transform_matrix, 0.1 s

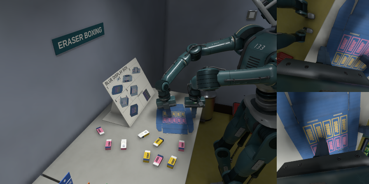R 481 -21 14, -26 1 -97, -97 0 26, 0. L 337 -23 19, -6 0 -100, 100 0 -6, 0. Base. Camera 539 937 728, 12 -86 -50, -99 -12 -3
right matrix: 0.000 -0.967 -0.255 0.481 -1.000 -0.001 0.005 -0.021 -0.006 0.255 -0.967 0.014; gripper: 0.000
left matrix: -0.003 0.998 -0.063 0.337 1.000 0.003 0.003 -0.023 0.004 -0.063 -0.998 0.019; gripper: 0.000
base: 0.000 0.000 0.000

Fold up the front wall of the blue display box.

right matrix: 0.001 -0.966 -0.260 0.479 -1.000 -0.003 0.008 -0.021 -0.008 0.260 -0.966 0.001
left matrix: -0.003 0.998 -0.055 0.346 1.000 0.004 0.002 -0.022 0.002 -0.055 -0.998 0.027
